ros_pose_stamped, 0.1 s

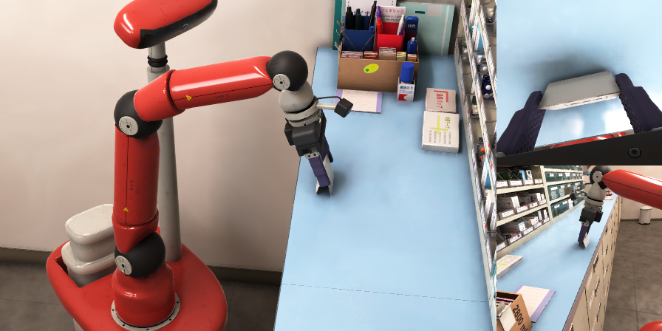R 400 249 889, 26 25 -93, 70 -72 0, 70. Camera 1375 -670 1822, -66 49 -57, 60 80 -1
pose: {position: {x: 0.4005, y: 0.2490, z: 0.8893}, orientation: {x: -0.911, y: -0.371, z: -0.169, w: 0.068}}
gripper: {position: 0.0697}

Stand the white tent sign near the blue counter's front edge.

pose: {position: {x: 0.4001, y: 0.2490, z: 0.8895}, orientation: {x: -0.911, y: -0.371, z: -0.169, w: 0.067}}
gripper: {position: 0.0917}
